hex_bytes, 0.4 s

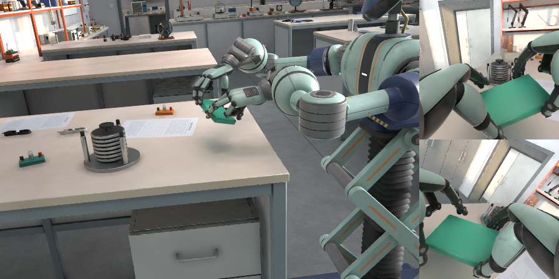R -20 336 1210, -24 94 -24, -79 -33 -51, 73, tips 15 2 125, 23 90 125, 6 91 125, -10 43 56. L 21 358 1137, -54 76 35, 79 33 51, 96, tips 15 13 123, 23 -103 125, 6 -106 125, -10 -40 66. Camera 468, -2 36 93, 100 7 0

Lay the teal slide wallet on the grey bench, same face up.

80D80A8078107FD8006368008008008008008008008008008008008007F8801793800800800017800800800800800800800800800800800800
